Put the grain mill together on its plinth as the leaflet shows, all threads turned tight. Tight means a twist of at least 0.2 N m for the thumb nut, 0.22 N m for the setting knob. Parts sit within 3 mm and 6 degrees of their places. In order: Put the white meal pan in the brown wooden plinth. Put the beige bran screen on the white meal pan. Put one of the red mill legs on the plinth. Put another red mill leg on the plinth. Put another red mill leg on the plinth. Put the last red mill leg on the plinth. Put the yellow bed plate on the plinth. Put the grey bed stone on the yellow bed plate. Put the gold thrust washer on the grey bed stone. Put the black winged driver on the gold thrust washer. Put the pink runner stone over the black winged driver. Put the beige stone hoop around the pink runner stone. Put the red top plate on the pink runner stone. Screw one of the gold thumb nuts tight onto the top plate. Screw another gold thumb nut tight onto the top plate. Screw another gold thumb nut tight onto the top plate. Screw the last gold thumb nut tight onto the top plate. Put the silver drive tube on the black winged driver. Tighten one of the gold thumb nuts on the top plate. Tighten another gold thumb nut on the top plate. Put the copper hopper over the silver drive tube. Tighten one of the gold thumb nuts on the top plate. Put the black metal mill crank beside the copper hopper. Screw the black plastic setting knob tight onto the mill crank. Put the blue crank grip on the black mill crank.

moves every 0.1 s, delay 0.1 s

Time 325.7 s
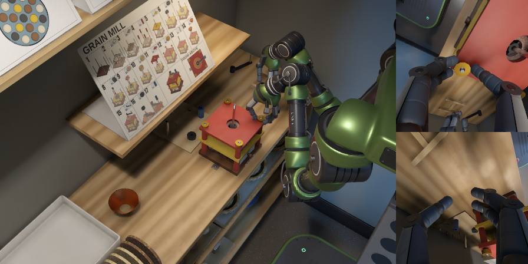C550 R565821588484598493541500409029t500476645i512523646m488523646e633816528 L558814537495600502402495520023t500522645i512486647m488479647e582810463

Lt500479491
Lt500481492m500513495
Lt500479490i500519491m500516494
Lt500476488i500522490m500518493
Lt500473486i500524488m500520491
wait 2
L500499499500508501500
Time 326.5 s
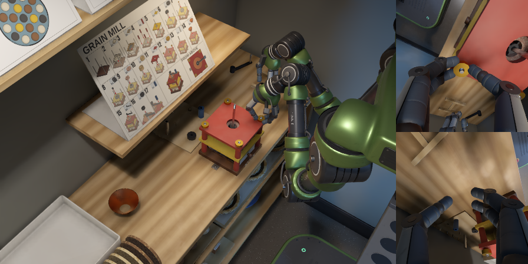C550 R565821588484598493541500409029t500476645i512523646m488523646e633816528 L558815537495600502402495520015t500518643i512487646m488484645e582811463

L500499499500516501500
L500498499500522500500
L500499499500525500500
L500499499500526500500
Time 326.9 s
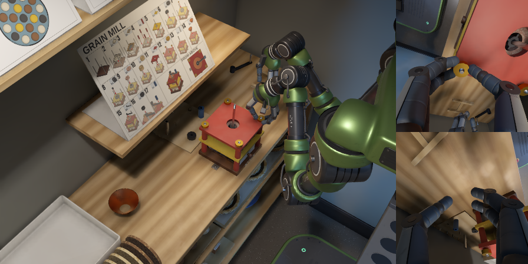C550 R565821588484598493541500409029t500476645i512523646m488523646e633816528 L558815537495600502407495536015t500518643i512487646m488484645e582811461

L501499499501526501500
L501498500501526501500i500517492m500521491
L502498500501525501500
L502498500500521500500
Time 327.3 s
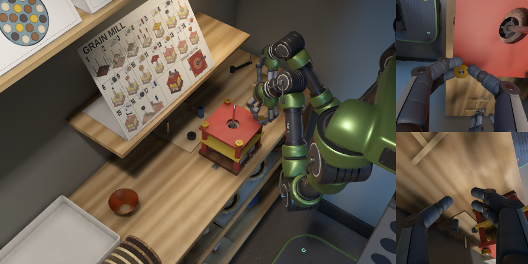C550 R565821588484598493541500409029t500476645i512523646m488523646e633816528 L557815536496600504421494561012t500517643i512492644m488483645e581813457

L502498500500516500500
L502498500500512500500
L503498499501510500500i500515493m500522490
L501499499500499500500
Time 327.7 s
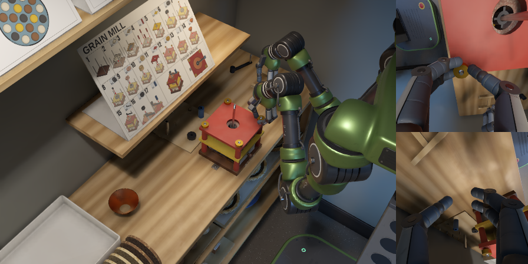C550 R565821588484598493541500409029t500476645i512523646m488523646e633816528 L557815536497600504432495573013t500517643i512492644m488483645e580814455

hold
hold
hold
hold
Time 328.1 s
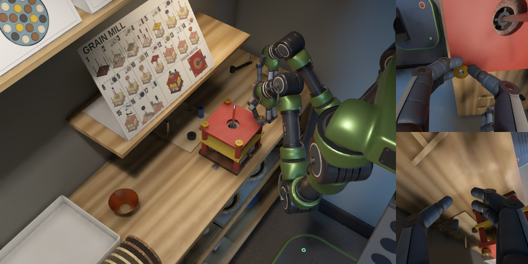C550 R565821588484598493541500409029t500476645i512523646m488523646e633816528 L557815536497600504430495572012t500517643i512493644m488483645e580814455

Lt500478489i500511495m500520491
Lt500490496i500505498m500509497
Lt500501500i500499500m500499500
Lt500502500i500498500m500498500
Lt500503500i500498500m500497500
Lt500503500i500497500m500497500
hold
Lt500501500m500499500
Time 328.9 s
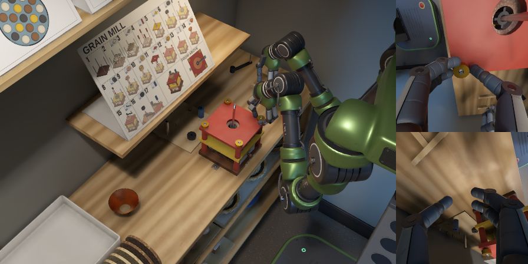C550 R565821588484598493541500409029t500476645i512523646m488523646e633816528 L557814537497600504431495572020t500521643i512489645m488479645e580814455

Lt500498500m500501500
L501493499
L501486499
L501485499
Li500499500
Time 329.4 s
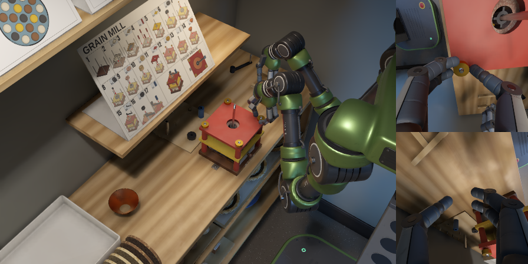C550 R565821588484598493541500409029t500476645i512523646m488523646e633816528 L558813537497600504431495572020t500520644i512488645m488479645e580813456

Lt500502501i500491501m500499501
L500498498t500503501i500490501m500498501
Lt500504502m500498501
Lt500503501i500495501
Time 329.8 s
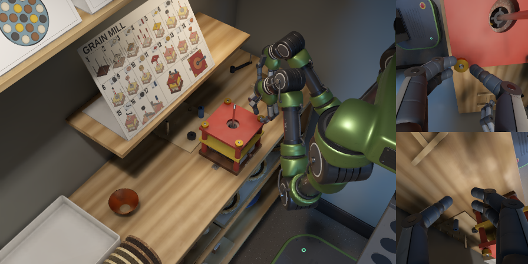C550 R565821588484598492541500409029t500476645i512523646m488523646e633816528 L558811537497600504431495572025t500521644i512481645m488478646e580813457

hold
Lm500499500
R500500499 L500500499t500501500
Re503494497 Le500495495
Re505489495 Le501491492
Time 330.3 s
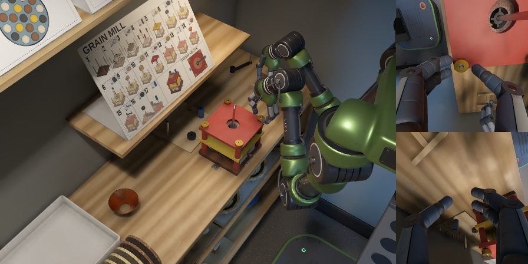C550 R565821588484598493541500409029t500476645i512523646m488523646e633816528 L558810537497600504431495572031t500525645i512477646m488477646e580813458

Re507484493 Le501486488
Re508483493 Le501485487
Re507483493 Le501485488
R501499498e506486494 Le501487490
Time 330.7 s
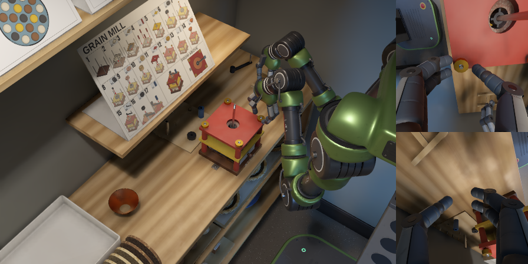C550 R565821588484598492541500409029t500476645i512523646m488523646e635812526 L558810537497600504431495572031t500525645i512477646m488477646e580809454

Re504490496 L500499499
hold
R500499499
hold
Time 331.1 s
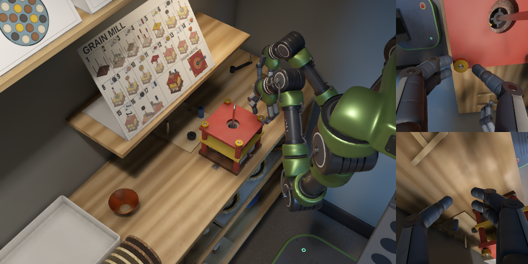C550 R565821588484598492541500409029t500476645i512523646m488523646e637808525 L557811537497600504431495572031t500525645i512477646m488477646e581805452

hold
L495491501503493498500t500499500
L488483503506484495500t500493498i500505499m500505499
L479477507511474493500t500497500i500503500m500503500
L471476510514468492500t500494499i500505499m500505499
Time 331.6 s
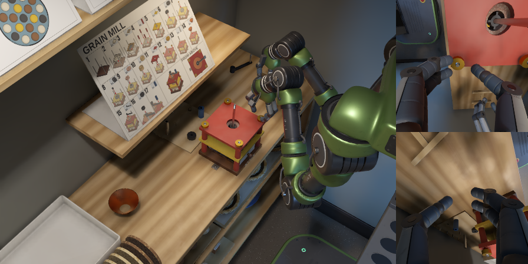C550 R565821588484598493541500409029t500476645i512523646m488523646e637808525 L555807538499600508424495564026t500522644i512479646m488478646e580805453

L465478512516465494500t500487496i500511497m500511497
L460482513517463495500t500498500i500502500m500502500
L456488514518462498500t500505502i500497502m500497502
L453493515520462500500i500494502m500494502
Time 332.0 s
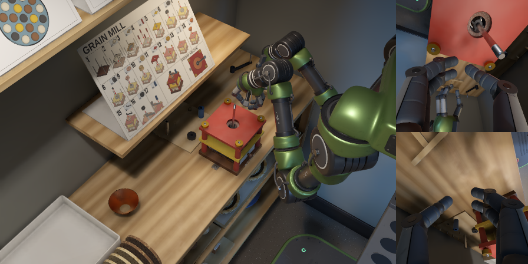C550 R565821588484598493541500409029t500476645i512523646m488523646e637808525 L542800543499596528403492522016t500517644i512483646m488483646e576802459

L449498515521463503500i500496501
L445502513521464505500
L442508509522467506500
L440514504522472508500
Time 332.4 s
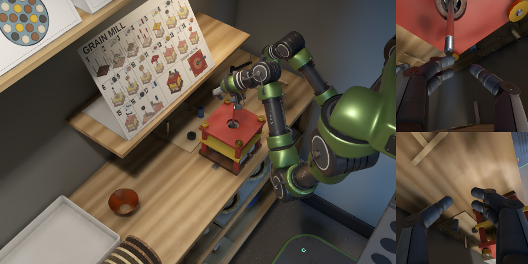C550 R565821588484598493541500409029t500476645i512523646m488523646e637808525 L526800548482588544402489483025t500521646i512480647m488480647e574802459

L440521498522481509500
L441525492520491509500
L441528490518501507500
L441530492514510504500
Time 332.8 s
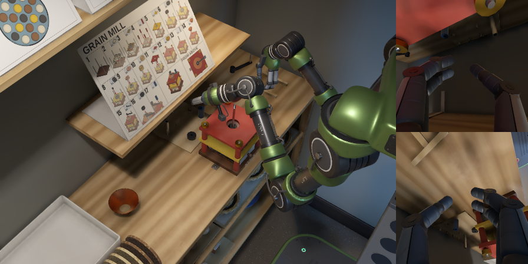C550 R565821588484598492541500409029t500476645i512523646m488523646e637808525 L502808548464571560409487460025t500521646i512480647m488480647e572805450

L442534496510518502500
L445538501506523500500
L451541504501528498500
L457540507497531497500
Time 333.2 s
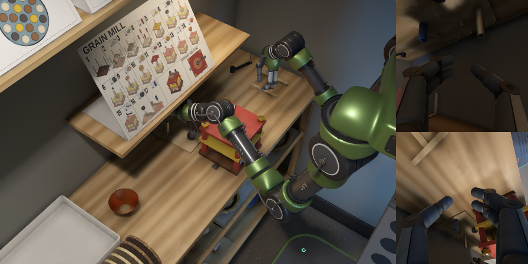C550 R565821588484598493541500409029t500476645i512523646m488523646e637808525 L484821549480566572402490482025t500521646i512480647m488480647e566805446

L466532507495528497500
L476523506494522498500
L487513504495513499500
hold
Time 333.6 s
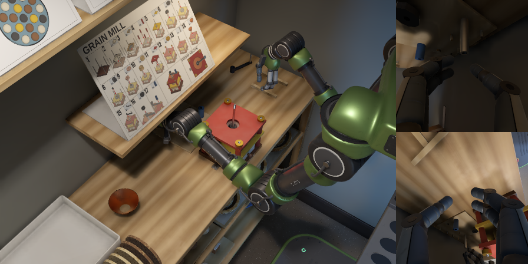C550 R565821588484598493541500409029t500476645i512523646m488523646e637808525 L475830551501571571401493508025t500521646i512480647m488480647e556801450

hold
L501499499500501500500
hold
hold
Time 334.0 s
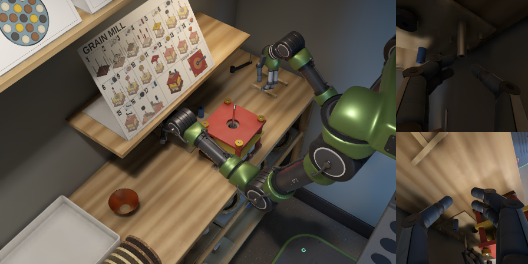C550 R565821588484598493541500409029t500476645i512523646m488523646e637808525 L475831551504572570401494512025t500521646i512480647m488480647e554800452

hold
L499506500499500499500
L498513501499499498500
L498519501498499497500
L499521500498500496500
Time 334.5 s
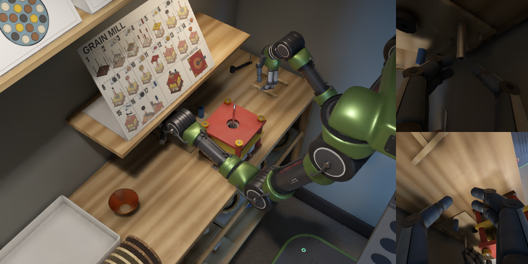C550 R565821588484598493541500409029t500476645i512523646m488523646e637808525 L474832551504572569401495512025t500521646i512480647m488480647e553800452

L500521500497500497500
L500518499497500497500t500496500i500504500m500504500
L501512499t500495500i500505500m500505500
L501505499t500495500i500505500m500505500
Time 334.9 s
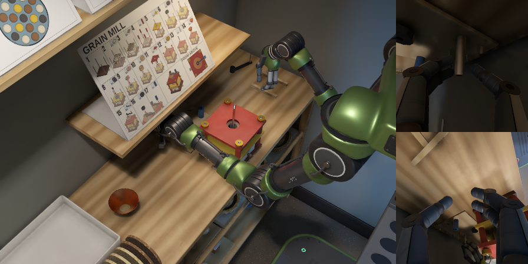C550 R565821588484598493541500409029t500476645i512523646m488523646e637808525 L474840552507574567401499512024t500521646i512480647m488480647e551798454

Lt500495500i500505500m500505500
Lt500495500i500502500m500505500
Lt500495500i500500499m500505500
Lt500495500m500505500
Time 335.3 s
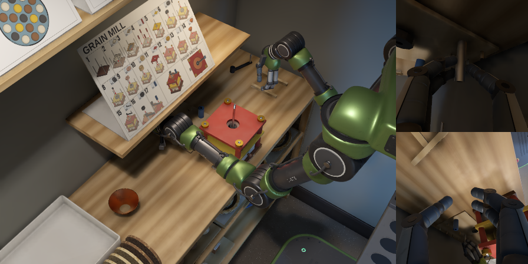C550 R565821588484598493541500409029t500476645i512523646m488523646e637808525 L474841551508574566401500511012t500514646i512484647m488486647e551798454

Lt500498499i500503499m500501499
Lt500496498i500506499m500503498
Lt500493496i500508498m500506497
L501498499t500492496m500507497
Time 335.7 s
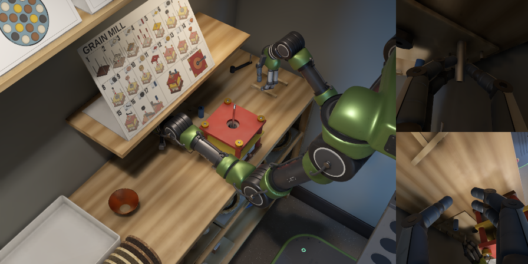C550 R565821588484598493541500409029t500476645i512523646m488523646e637808525 L474841552508574566401500511009t500512646i512485646m488488647e551798454

L500494499t500494497m500506498
L500488500t500496498i500506498m500504498
L500484500t500496499
L501483499501499500500
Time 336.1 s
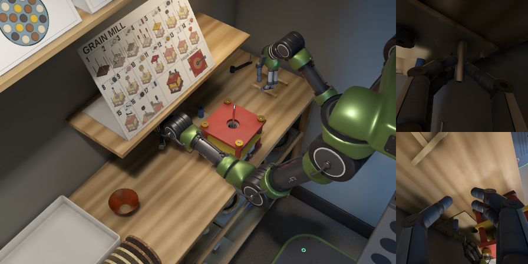C550 R565821588484598493541500409029t500476645i512523646m488523646e637808525 L474840551508575566401500511008t500512645i512485646m488488646e551798454

L506484498503495501500t500495498
L512485496504489501500t500493497m500505498
L523477495505479502500t500493497
L532468493505471503500m500506498
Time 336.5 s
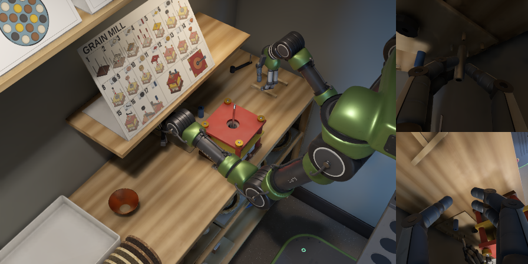C550 R565821588484598493541500409029t500476645i512523646m488523646e637808525 L475835551504573568400499506006t500511645i512487646m488489646e553800453

L539456489504468503500
L542449485503470502500
L544447480501477501500
L545450476498485499500
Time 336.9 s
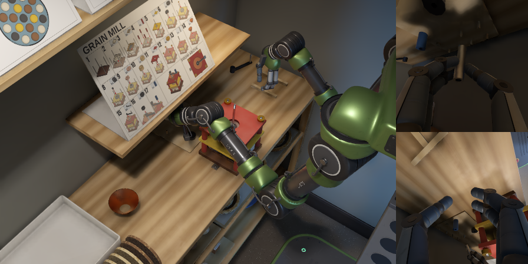C550 R565821588484598493541500409029t500476645i512523646m488523646e637808525 L486822548479570568404497474006t500511645i512487646m488489646e566805448

L547452475496493498500
L548453475494500497500
L549452477493506496500
L548451479492512496500
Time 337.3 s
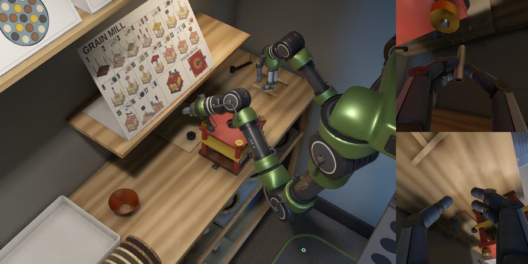C550 R565821588484598492541500409029t500476645i512523646m488523646e637808525 L501806540471572563408497461006t500511645i512487646m488489646e572806446

L547448483491518496500
L545447487490523496500
L546449491489528497500
L546456495489531497500
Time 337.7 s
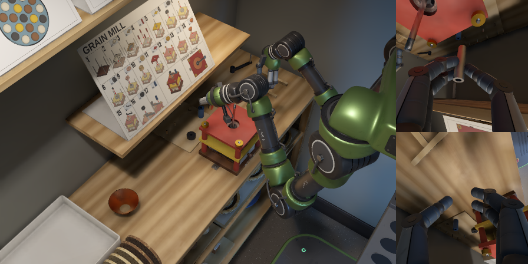C550 R565821588484598493541500409029t500476645i512523646m488523646e637808525 L517789534484578560403498477006t500511645i512487646m488489646e571805449

L539474497491527498500
L530491498494520498500
L518501498497512499500
hold
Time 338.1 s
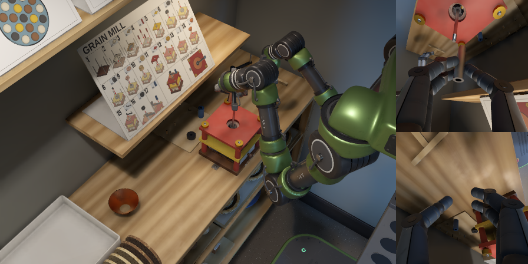C550 R565821588484598492541500409029t500476645i512523646m488523646e637808525 L530779533503585553400499506006t500511645i512487646m488489646e568802457

L503501499
hold
hold
hold
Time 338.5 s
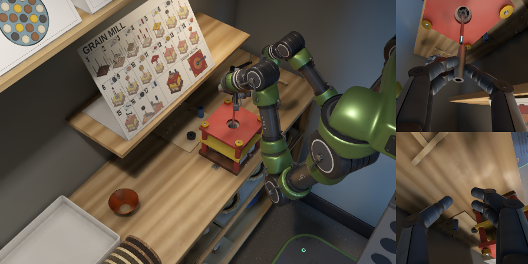C550 R565821588484598493541500409029t500476645i512523646m488523646e637808525 L533780533506585552401500511006t500511645i512487646m488489646e569802456

L500499499496500499500
L501500501489500496500
L501501501486500496500
L501504501
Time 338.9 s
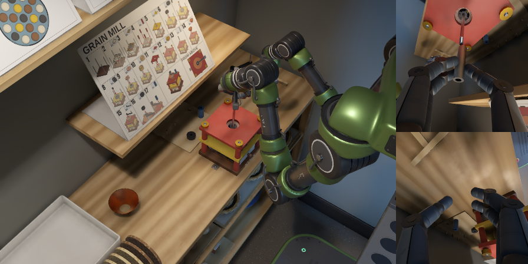C550 R565821588484598493541500409029t500476645i512523646m488523646e637808525 L533780533507587549401502512006t500511645i512487646m488489646e568801459

L501505500
L501506499
L501506498
L500505498
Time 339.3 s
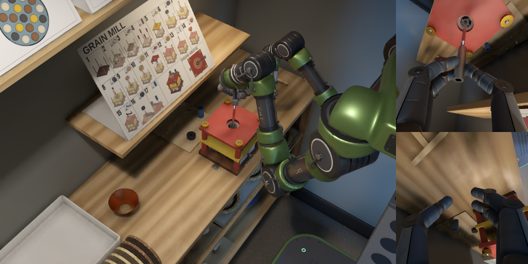C550 R565821588484598492541500409029t500476645i512523646m488523646e637808525 L533782534510591540401505511006t500511645i512487646m488489646e567799462

L500503499
L500501499
hold
hold
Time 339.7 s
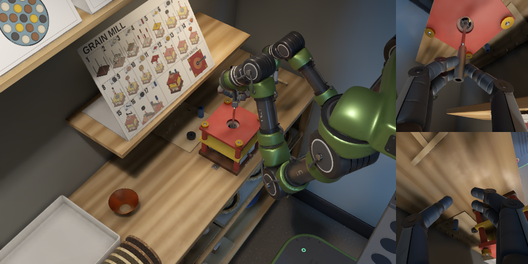C550 R565821588484598493541500409029t500476645i512523646m488523646e637808525 L533784534509591540401505511006t500511645i512487646m488489646e567800461

hold
hold
L501513498
L500527499
L501539499
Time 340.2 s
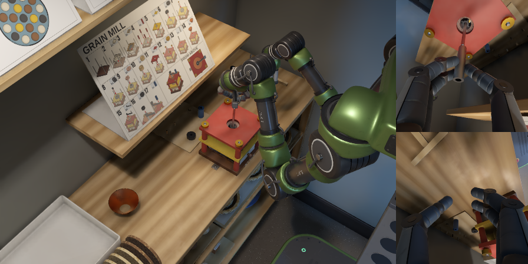C550 R565821588484598493541500409029t500476645i512523646m488523646e637808525 L533786534509591540401505511006t500511645i512487646m488489646e567800461

L500542498
L501543498
L500542498
L501537499
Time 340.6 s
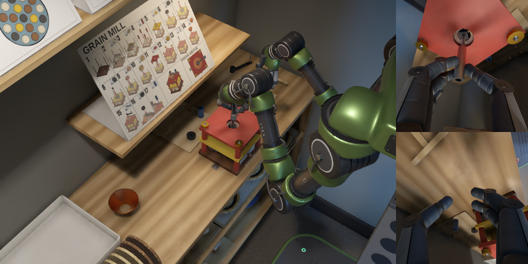C550 R565821588484598493541500409029t500476645i512523646m488523646e637808525 L533800534510591540401505511006t500511645i512487646m488489646e572805451

L501530499t500495498m500505498
L501519499t500498500i500501500m500502500
L500509499500500500500t500501500i500499500m500499500
Lt500502500i500498500m500498500
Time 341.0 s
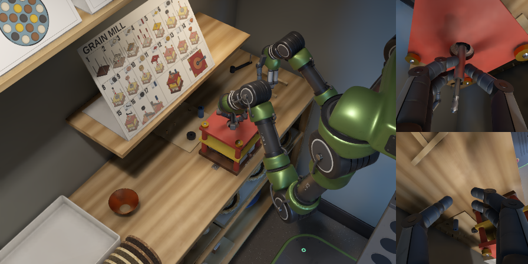C550 R565821588484598493541500409029t500476645i512523646m488523646e637808525 L533810534510591541401505511007t500512645i512486646m488488646e575807444

Lt500503500i500496500m500497500
Lt500504500i500495500m500496500
Lt500506500i500495500m500495500
Lt500505500i500498500
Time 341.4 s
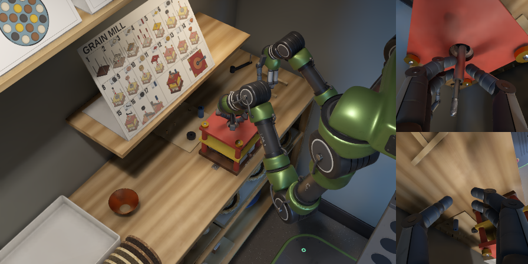C550 R565821588484598493541500409029t500476645i512523646m488523646e637808525 L533810534510591540401506511014t500515645i512483646m488485646e575807444

Lm500497500
Lt500502500
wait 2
L501485499
L501472497
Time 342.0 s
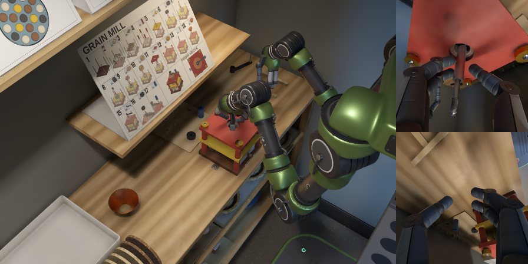C550 R565821588484598493541500409029t500476645i512523646m488523646e637808525 L533810534510591540401506511022t500520645i512481646m488481646e575807444

L503468490498499501500
L506476481494497503500t500505500i500495500m500495500
L511491467488494507500
L514504456483492510500
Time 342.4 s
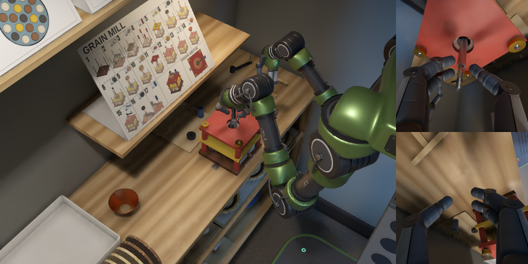C550 R565821588484598493541500409029t500476645i512523646m488523646e637808525 L533801531508592539401505510023t500521645i512480646m488480646e573806448

L514515449478491511500
L511521450476490510500
L507524461479491506500
L502524474484492501500
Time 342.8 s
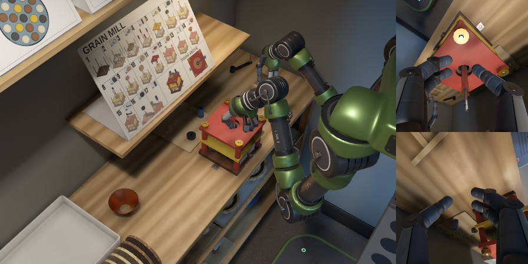C550 R565821588484598493541500409029t500476645i512523646m488523646e637808525 L537805516494598518400494500031t500525645i512476646m488476646e578807444

L500522487490495498500
L499519494493497496500t500497500i500503500m500503500
L500512498t500496500i500504500m500504500
Lm500504500
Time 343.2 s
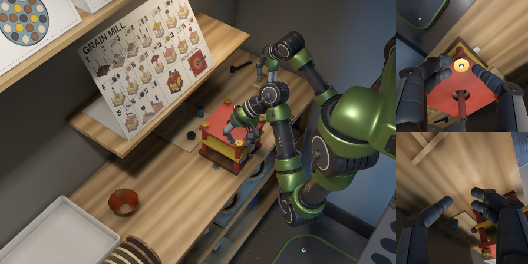C550 R565821588484598492541500409029t500476645i512523646m488523646e637808525 L537812509494600502400494494031t500524645i512477646m488477646e579808441

L501501499t500496500i500504500m500504500
Lt500496500i500504500m500504500
Li500504500m500504500
Lt500501500i500504500m500504500
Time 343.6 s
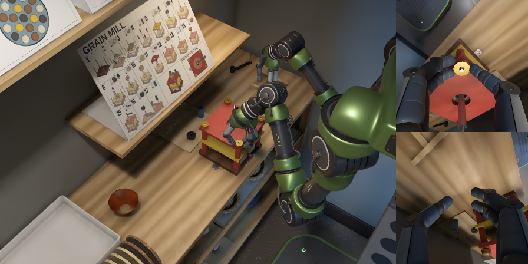C550 R565821588484598493541500409029t500476645i512523646m488523646e637808525 L538814509495600501400495494022t500520645i512481646m488481646e579808442

Li500504500m500499500
Li500504501
Li500504500
L500500499t500495499i500503499m500505499
Lt500486495i500509496m500511496
Lt500484494i500511495m500513496
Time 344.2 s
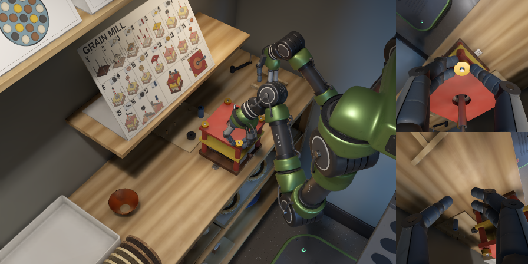C550 R565821588484598493541500409029t500476645i512523646m488523646e637808525 L538814509495600501400495494019t500520645i512486647m488483646e579808442

Lt500483493i500513494m500514495
Lt500481491i500515493m500516494
Lt500479490i500516492m500517493
Lt500478490i500517492m500518493
Lt500476488i500520491m500521491
Lt500473486i500522490m500523490
L501499499500505500500t500472485i500523489m500524489
L501499499500513500500
L501499498500520500500
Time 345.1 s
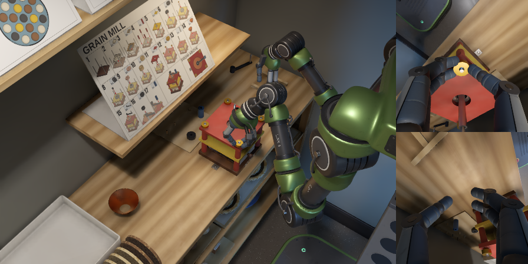C550 R565821588484598493541500409029t500476645i512523646m488523646e637808525 L537814509495600501400496496015t500518644i512487646m488484646e579808441

L500499498500523501500
L500499498501525501500
L500499499501525501500
L500499499500526500500
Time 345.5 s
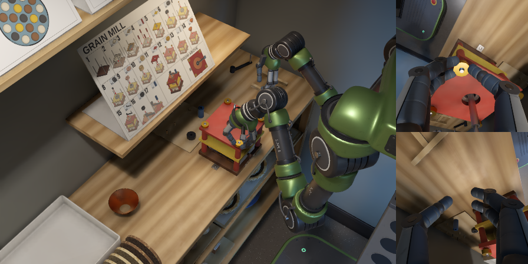C550 R565821588484598493541500409029t500476645i512523646m488523646e637808525 L537814509496600502402495522015t500518644i512487646m488484646e580809438

L501499499500526500500
L501499500500523500500i500517491m500525488
L502499501501518500500i500514493m500526488
L502499501501513500500
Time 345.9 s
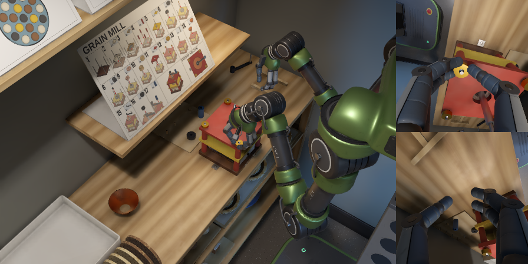C550 R565821588484598493541500409029t500476645i512523646m488523646e636808525 L537814508497600503412496547012t500517643i512493644m488484646e580809433

L502499500501511500500
L502499500500510500500
L502499500500510500500
L503499501500509500500
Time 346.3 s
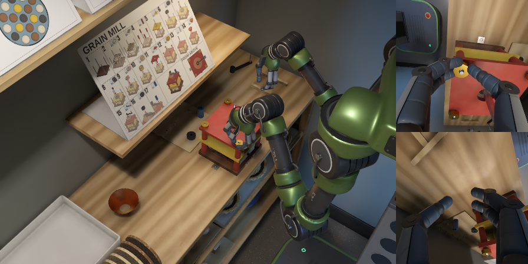C550 R565821588484598493541500409029t500476645i512523646m488523646e637808525 L537814508497600504419496558012t500517643i512493644m488483646e581809432

L503499500500509501500
L503499500500510500500i500513494m500527487
L503499500500510500500
L503499500500510500500
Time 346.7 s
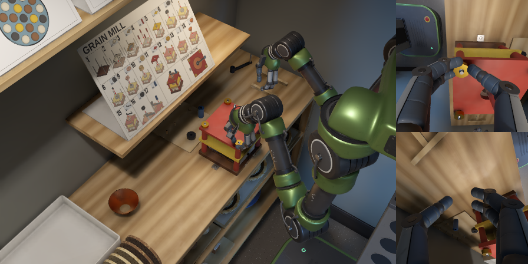C550 R565821588484598493541500409029t500476645i512523646m488523646e637808525 L537814508497600504424495564012t500517643i512493644m488483646e581809431

L503500500500510500500
L503500500500508500500
L501499499500498500500
hold
